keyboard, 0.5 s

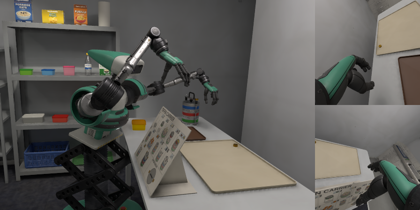R 79 142 1130, 0 100 0, 92 0 -39, 96, tips 15 -12 123, 21 106 124, 4 106 125, -13 107 122, -28 104 102. L 371 349 1743, 0 100 0, -70 0 71, 38, tips 15 -20 124, 24 -73 125, 6 -73 125, -10 -40 66, -22 -40 59. Base. Camera 1312, 1 21 98, 100 -3 0

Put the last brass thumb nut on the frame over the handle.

L> d48 f49 s111 e5
